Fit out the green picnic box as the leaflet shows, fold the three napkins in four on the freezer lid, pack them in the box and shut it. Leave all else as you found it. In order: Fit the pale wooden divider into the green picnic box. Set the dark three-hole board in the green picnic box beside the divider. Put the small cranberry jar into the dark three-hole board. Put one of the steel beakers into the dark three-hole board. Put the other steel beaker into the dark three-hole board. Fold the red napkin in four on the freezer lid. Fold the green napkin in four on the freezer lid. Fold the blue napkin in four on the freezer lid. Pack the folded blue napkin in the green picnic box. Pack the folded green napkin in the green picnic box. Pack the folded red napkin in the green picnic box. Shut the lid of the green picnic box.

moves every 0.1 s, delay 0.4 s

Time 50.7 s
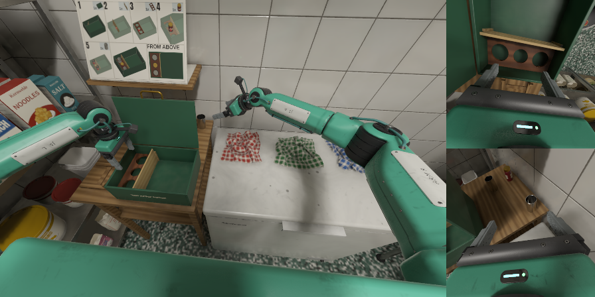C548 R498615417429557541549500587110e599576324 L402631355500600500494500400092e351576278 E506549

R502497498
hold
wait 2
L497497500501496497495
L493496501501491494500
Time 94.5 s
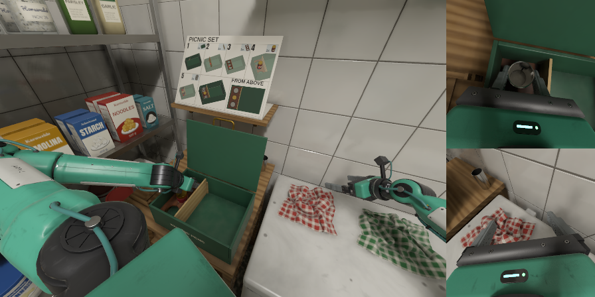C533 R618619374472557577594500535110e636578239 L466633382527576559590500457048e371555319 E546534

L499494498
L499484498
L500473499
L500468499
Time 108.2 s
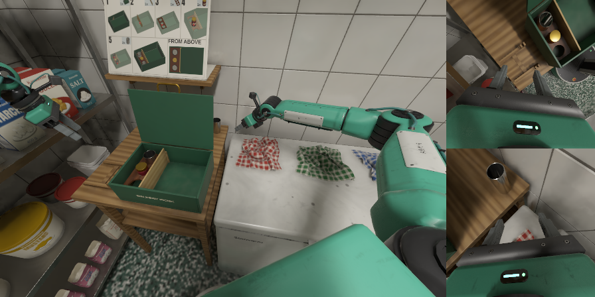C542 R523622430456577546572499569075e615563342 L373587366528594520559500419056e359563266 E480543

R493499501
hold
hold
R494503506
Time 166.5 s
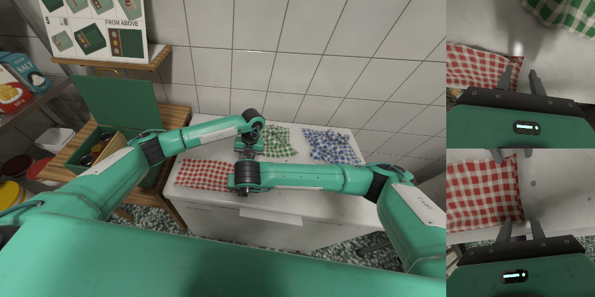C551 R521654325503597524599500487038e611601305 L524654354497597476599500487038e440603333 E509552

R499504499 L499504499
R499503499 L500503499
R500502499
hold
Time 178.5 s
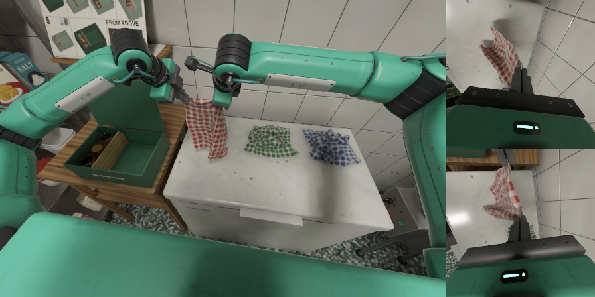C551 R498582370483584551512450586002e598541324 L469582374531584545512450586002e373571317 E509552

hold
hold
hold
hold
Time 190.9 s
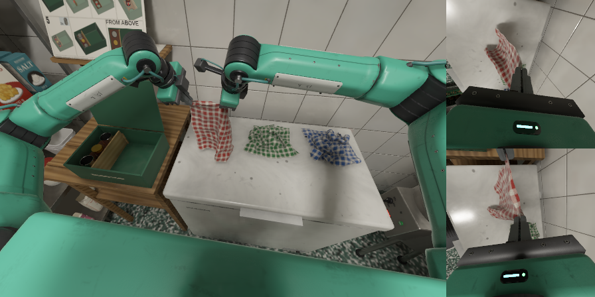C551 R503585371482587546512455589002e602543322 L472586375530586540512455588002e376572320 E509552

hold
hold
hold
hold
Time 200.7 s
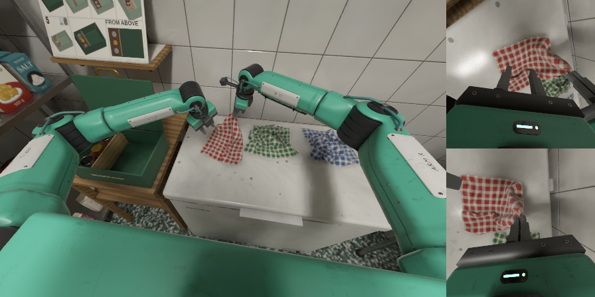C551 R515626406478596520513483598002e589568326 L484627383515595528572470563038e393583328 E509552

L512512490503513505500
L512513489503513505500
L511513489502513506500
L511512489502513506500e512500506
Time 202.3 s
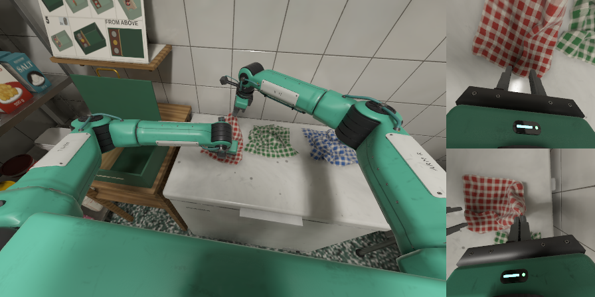C551 R515625405478596517513486598002e588567326 L502649365505594534599500487038e408587335 E509552

L500516502
L500519503
L500517502
L499512501
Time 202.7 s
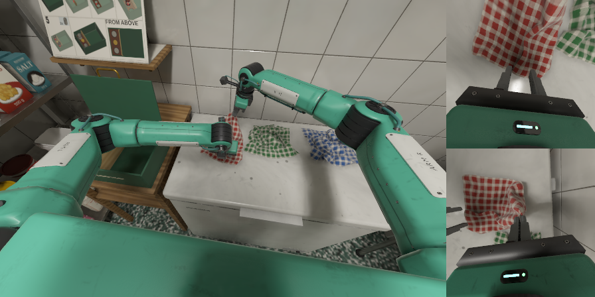C551 R515625405478596517513486598002e588567326 L502649365505594534599500487038e409587335 E509552

L500506499
L501504498
L501503499
L500501499
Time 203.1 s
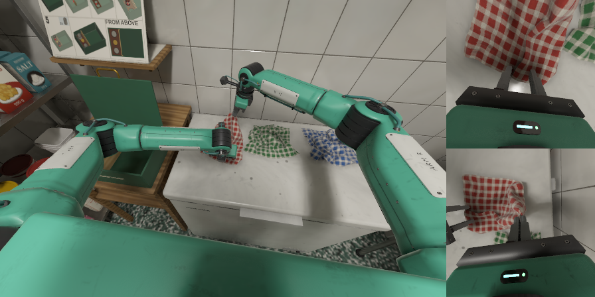C551 R515625405478596517513486598002e588567326 L501657366505594534599500487038e409590333 E509552

L500500499
hold
hold
L500500499
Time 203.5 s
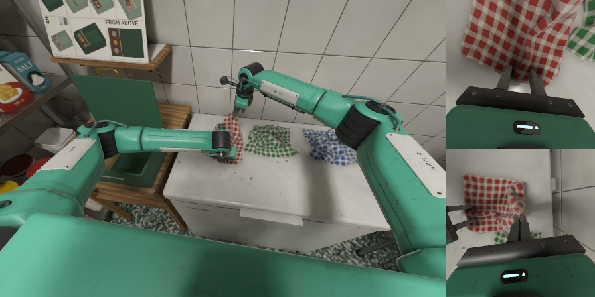C551 R515625405478596517513486598002e588567326 L501660367505594534599500487038e410592333 E509552

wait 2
L500500499500500500497
hold
L500500499500500500497
hold
L501500499500500500497
hold
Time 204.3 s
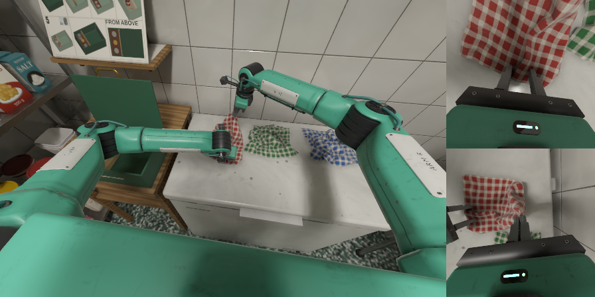C551 R515625405478596517513486598002e588567326 L501660367505594534599500487035e409592333 E509552

L500500499500500500497
hold
L500500499500500500497
hold
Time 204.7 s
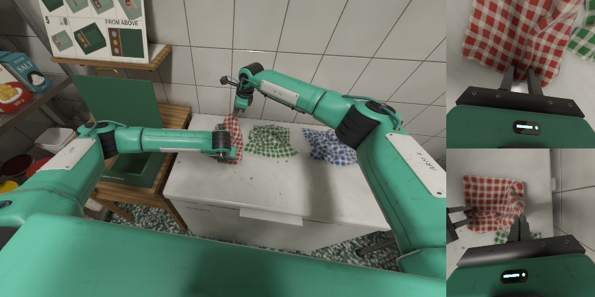C551 R515625405478596517513486598002e588567326 L501660367505594534599500487029e410592333 E509552

L500500499500500500497
hold
L501500499500500500497
hold
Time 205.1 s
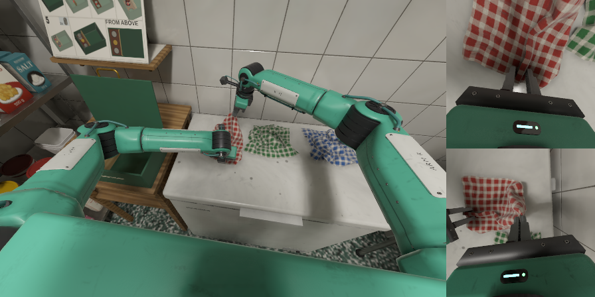C551 R515625405478596517513486598002e588567326 L501660367505594534599500487023e409592333 E509552

L500500499500500500497
hold
L501500499500500500497
Le502497502
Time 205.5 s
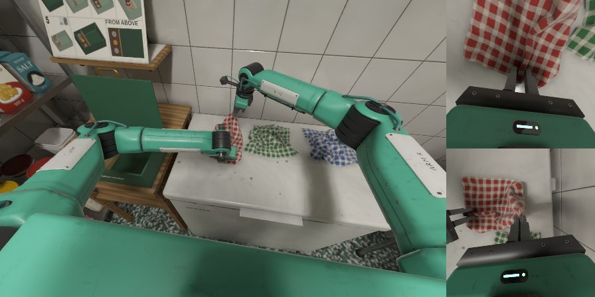C551 R515625405478596517513486598002e588567326 L501660367505594534599500487017e410592333 E509552

hold
hold
L500500499
hold
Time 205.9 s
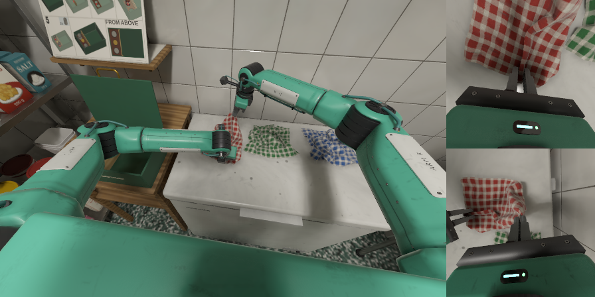C551 R515625405478596517513486598002e588567326 L501660367505594534599500487012e410592333 E509552

hold
L500500499500500500496
L500499499
L500499499500500500497
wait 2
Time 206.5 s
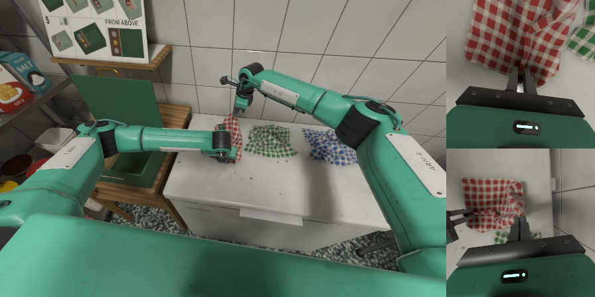C551 R515625406478596517513486598002e588567326 L501660367505594534599500487011e410591334 E509552

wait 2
L499491499
L498482498
L497477498
R501498498500501500500 L496477497500501500500
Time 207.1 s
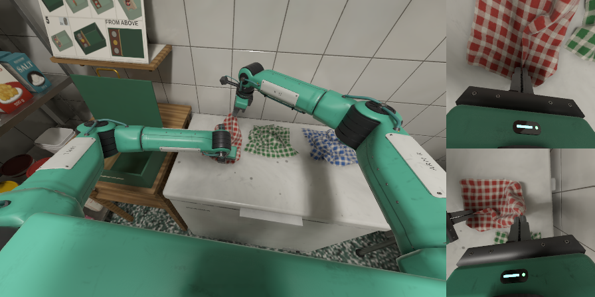C551 R515625405478596517513486598002e588567326 L501660367505594534599500487002e410591333 E509552

R503493496500506500500 L493476495499506501500
R505488495499512500500 L491475494498512501500
R506486494499514500500 L490474492497514501500
R505487493500514500500 L489474492497514501500
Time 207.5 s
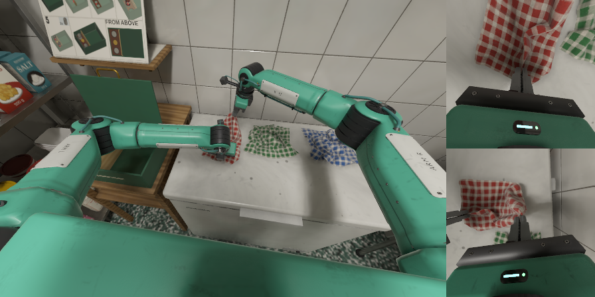C551 R515625405478596517513486598002e588567326 L500652366505594534599500487002e408588334 E509552

R506487493500514500500 L489475492497514501500
R507486494499514500500e504489500 L489475492498514501500
R506486494499514500500 L489474492498514502500
R506488493499514500500 L489475493497514502500e486482497
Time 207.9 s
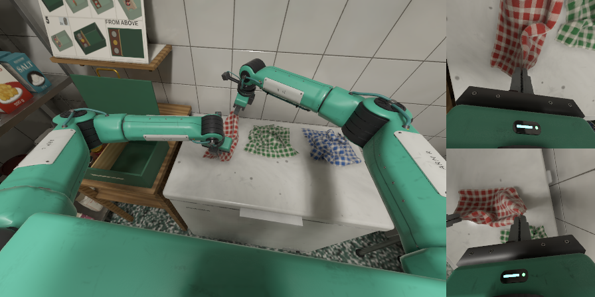C551 R517621404481596520530487594002e591565326 L496641364509595530595500470002e402581334 E509552

R506491489499514500500 L487480495497514502500e486483496
R505495484498515501500 L485484498497515502500
R505497482497515502500 L484486499498515503500
R505496482497515503500 L484486500498515503500
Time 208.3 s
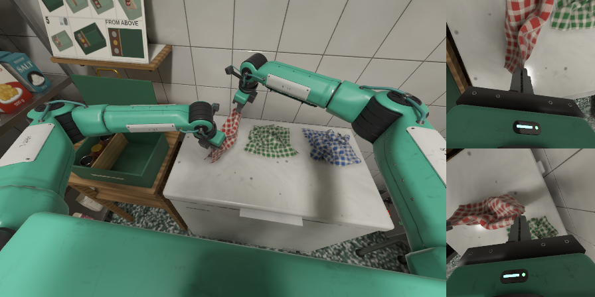C551 R519616401486596522550488586002e595560325 L491630360513596524586500450002e394574332 E509552

R505496482497515503500 L484486499498515503500
R505497482497514502500 L483486499498514502500
R505497483497514502500 L484486500498514502500
R505497483497515502500 L484486500498515503500
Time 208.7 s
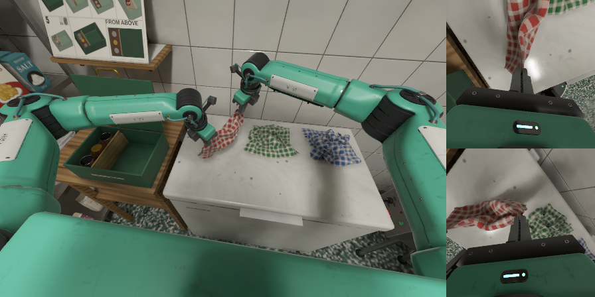C551 R521613395489597522569491572002e599559324 L484623360515597517573501431002e388567329 E509552

R505497482497515502500 L483486499498515503500
R505497482498514502500 L484487500498514503500
R502499483499514501500 L487492505498514503500
R500501483500515500500 L490497510499515502500
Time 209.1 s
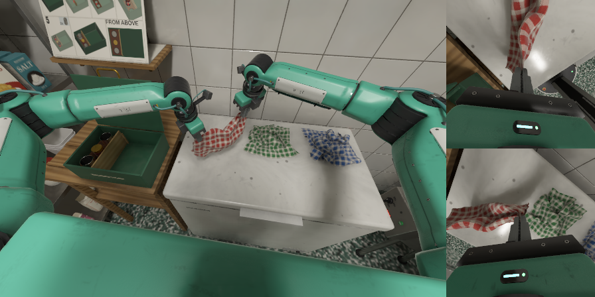C551 R523612388490597520583497555002e604558322 L477617360515598510555501417002e382563326 E509552

R499502483500514500500 L491500512500515502500
R499502484501514500500 L491501512500514502500
R499501484501514500500 L491500511500514502500
R499501483501514500500 L491500511500514502500e502495502
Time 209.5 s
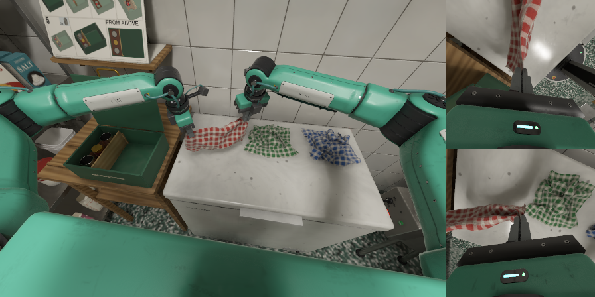C551 R525612381493598520594500535002e607558321 L470613362512599504535500406002e378560324 E509552

R499501483501515500500 L491500512500514502500e502496502
R499501483501515500500 L492500512500515502500
R499502483501514500500 L492501511500515502500
R499502484501513501500 L491500510500513502500
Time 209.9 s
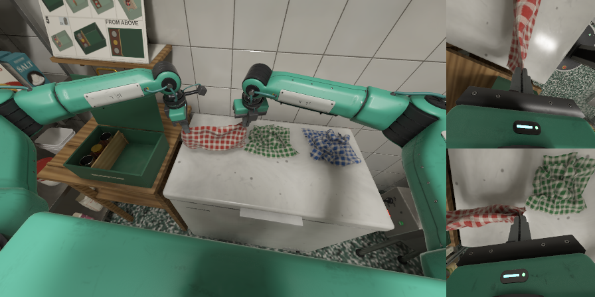C551 R524613374497597522599500514002e609558320 L465614367510599502513500401002e378560323 E509552

R500500490500508500500 L494499506500508501500
L499499501
hold
hold
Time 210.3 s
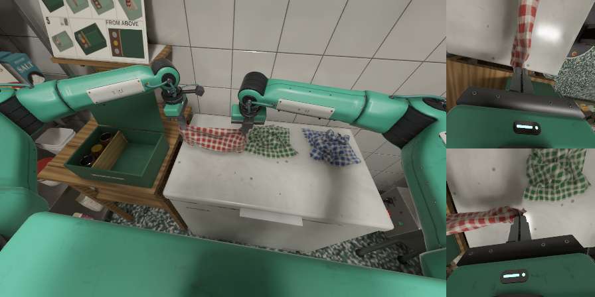C551 R523614368502597524600500494002e609559320 L462615372508600500493500400002e379559324 E509552

hold
R501499498
hold
hold
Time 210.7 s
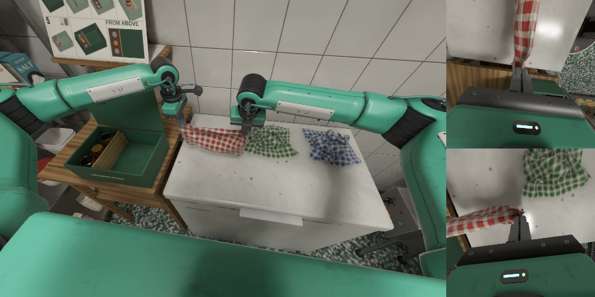C551 R523615365503597524599500487002e608560320 L460615374508600499486500401002e379559324 E509552

hold
hold
hold
hold
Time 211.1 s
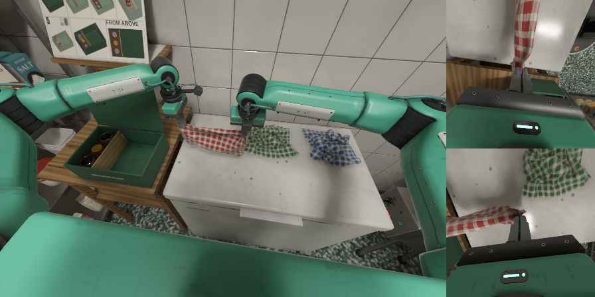C551 R523615365503597524599500487002e608560320 L460615374507600499486500401002e379559324 E509552

hold
hold
hold
hold
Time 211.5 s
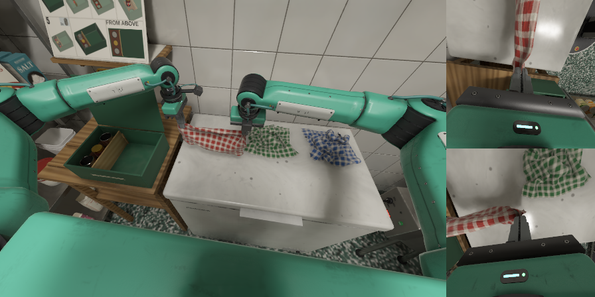C551 R523615365503597524599500487002e608560320 L460615374507600499487500401002e379559324 E509552

hold
hold
hold
hold
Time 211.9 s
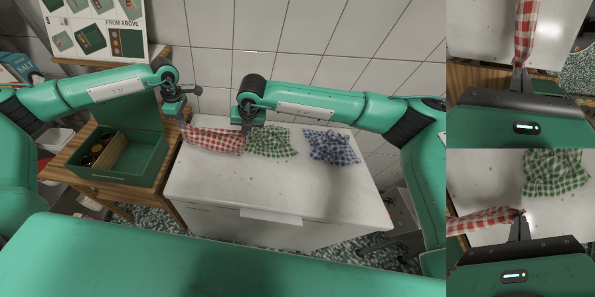C551 R523615365503597524599500487002e608560320 L460615374507600499487500401002e379559324 E509552

hold
R502506498 L500507499501500500500
R503513498 L499515500502500500500
R503516497 L499518500503500500500
R504515497 L499517500503500500500
R504515497 L498517500502500500500
R504515497500501500500 L498516499503500500500
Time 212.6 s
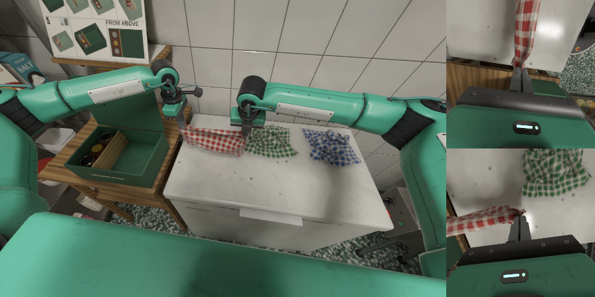C551 R523617365503597524599500487002e609560320 L460617374508600500487501401002e379560324 E509552

R503512491 L498514493504500500500
R501509484 L497510486504500500500
R500506481 L496507483504500500500
R500506481 L496507483505500500500
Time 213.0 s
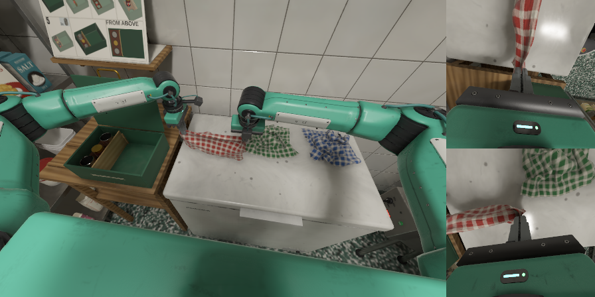C551 R524623364503597524599500488002e609564319 L460624375508600503487504401002e378563323 E509552

R501507481 L496507484505499500500
R501508481e501503499 L497508484505499500500
R500511482e501505499 L497511483505500500500
R500514482e500507499 L496513483505500500500
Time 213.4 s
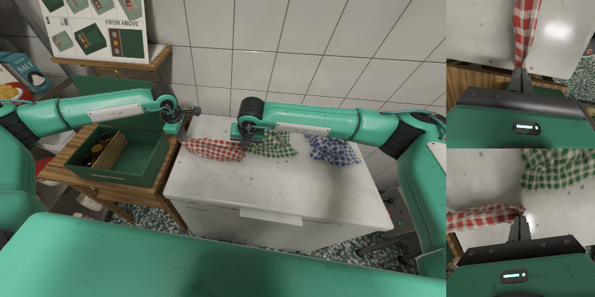C551 R523628358502597524599501487002e610567318 L459630369509599509486511402002e375566319 E509552

R500515482 L496514483505500500500
R500516482 L496514483505500500500e494504492
R501517482 L497513484505499500500e494503493
R501516482 L497514483505499500500
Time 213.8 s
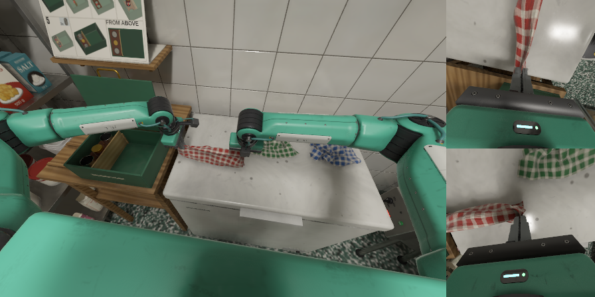C551 R522632351502597524599501487002e611569318 L458635362510598517487518403002e370567315 E509552

R500516482 L497514483505500500500
R500516482 L496514483505500500500
R500516482 L496514483505499500500
R500516482 L497514483505499500500
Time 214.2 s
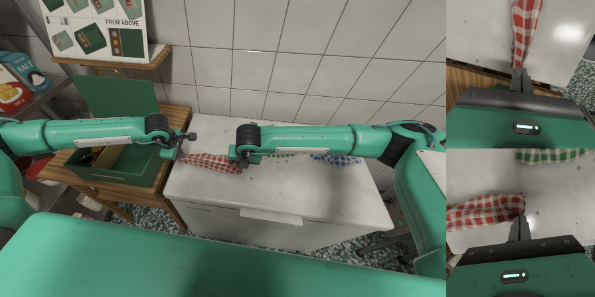C551 R521639343502597524599501487002e611573317 L457641355511596524487526404002e367569311 E509552

R500516482 L497514484505499500500
R500516482 L496514484505500500500
R500517482 L496514483505500500500
R500515483 L497513484505499500500
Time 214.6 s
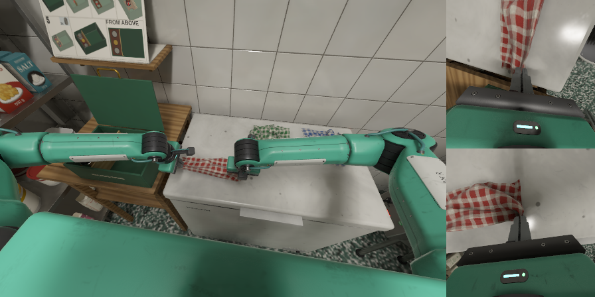C551 R520647336502597524599501487002e611579316 L456648348512594531487533406002e364572306 E509552

R501509489 L498507490
hold
hold
hold
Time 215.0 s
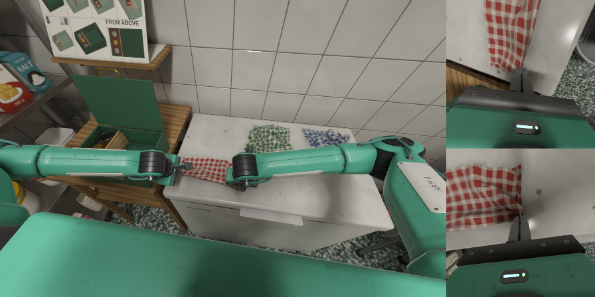C551 R520653330502597524599501487002e610584314 L455654342513592537487538409002e362576302 E509552

L499499500
hold
R502502498 L500500499
R501506496 L501502498
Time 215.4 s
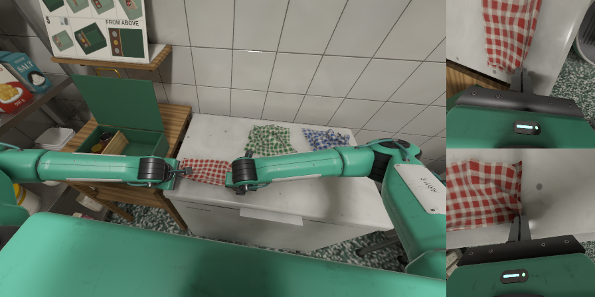C551 R519656328502597524599501487002e609586314 L455656340513591539488541409002e362578301 E509552

R500506496 L502502498
hold
hold
hold
hold
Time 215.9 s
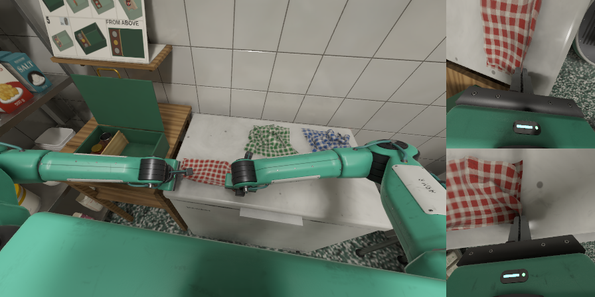C550 R519657327503597524599500487002e609587314 L455657339513591539488541409002e362578301 E509552

hold
hold
L500499499500500500534
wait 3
L501495498
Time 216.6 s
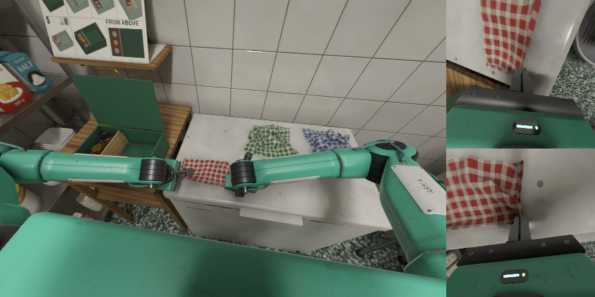C550 R519658327503597524599500487002e608588314 L456657339513591539488541409004e362579302 E509552

L501486495
L500480493
L500479492e497489500
L503483497499497501500
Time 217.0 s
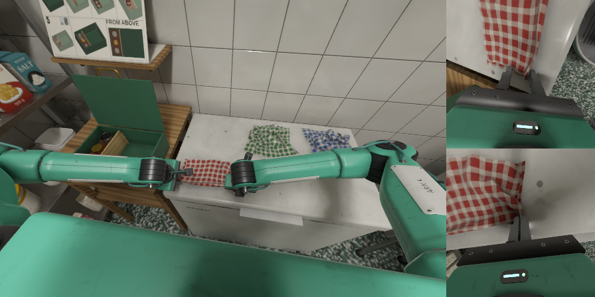C550 R519658327503597524599500487002e608588314 L455657339513591539488540409036e362579301 E509552

R501500499 L509490506496492501500
R501500499 L513494512493488501500
L514495514492487501500
L514494513493487501500
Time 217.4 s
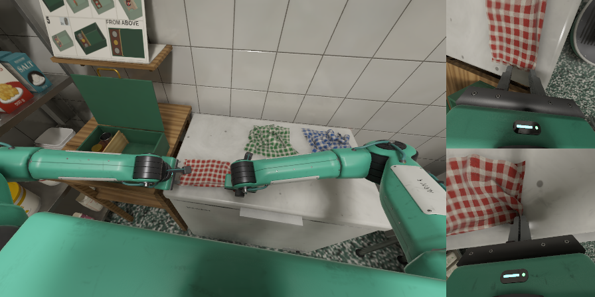C550 R519658327503597524599500487002e608588314 L455649337512591539489540409036e361575301 E509552

L514494512493487501500
L514494511493487502500
L514494512493488502500
L514494512493488501500
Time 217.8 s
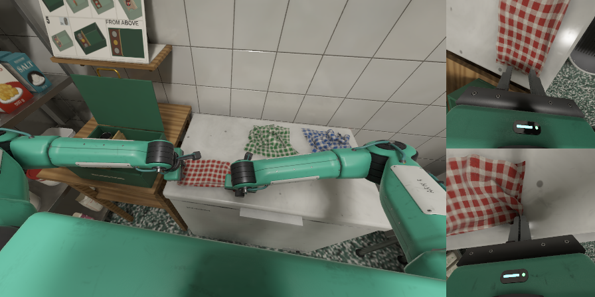C551 R519658326503597524599500487002e608588314 L460646342505595531505531405036e367576309 E509552

L514494512493487501500
L514494511493487501500
L514494512493487501500
L514494512493487501500
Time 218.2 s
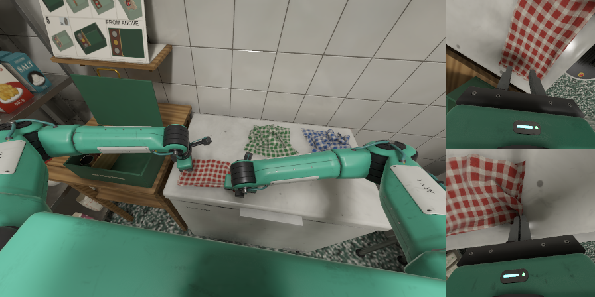C551 R519658326503597524599500487002e608588314 L466644348499598520523520405036e377578318 E509552

L515494512493488501500
L515494512493488501500
L515493512493487501500e522498513
L517496508494486501500
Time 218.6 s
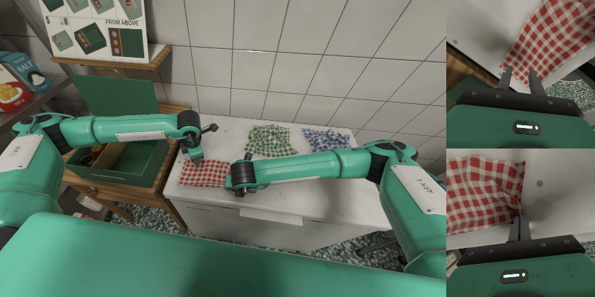C551 R519658326503597524599500487002e608588314 L472642354495600508542510410036e386579325 E509552

L522502501497486501500
L527506496498486502500
L528507496498486502500
L528507496498486501500
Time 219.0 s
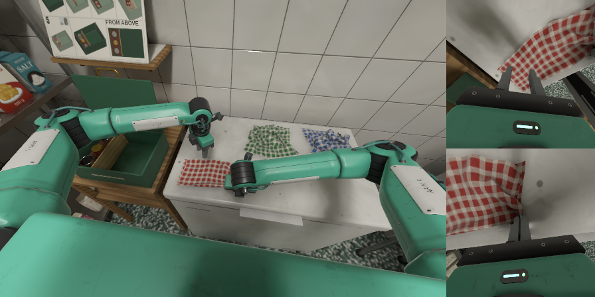C551 R519658326503597524599500487002e608588314 L479639360493600495560500420036e395579331 E509552

L528507496498486501500
L528506496498486502500
L528506496498486501500
L528506495498486501500
